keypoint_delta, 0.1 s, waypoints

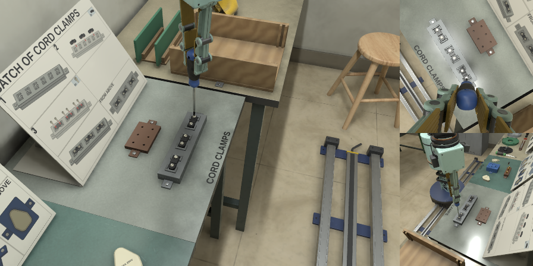R -10 510 744, 0 100 1, -56 -1 83, 32. Camera 726, 0 71 70, 100 0 0

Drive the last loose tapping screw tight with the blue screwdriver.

R498501501487501529516501472
